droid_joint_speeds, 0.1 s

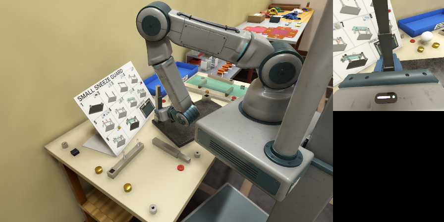R joints -39 67 -3 137 36 -83 18, 474 139 85, 91 -6 -40, -7 -100 -1, 23. Torso joints 607. Base. Camera -186 611 630, 65 -51 -56, -63 -78 -2

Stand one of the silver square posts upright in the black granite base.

[0.01, 0.01, -0.01, 0.00, -0.04, 0.00, 0.02, 1.00, -0.001, 0.000, 0.000, 0.00]
